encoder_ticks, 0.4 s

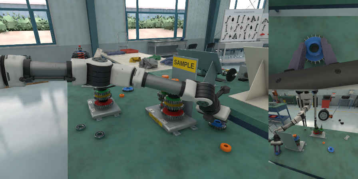R joints 5 83 101 45 129 53 -69, 1000 -315 35, 70 -1 -71, 1 -100 1, 33. Torso joints 640. Base. Camera 383 -542 389, 56 75 -35, 79 -61 -3
2104,2995,3197,2560,3513,2655,1259,33,640,0,0,2048

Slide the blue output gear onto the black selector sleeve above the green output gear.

2044,3044,3187,2691,3509,2719,1231,0,640,0,0,2048
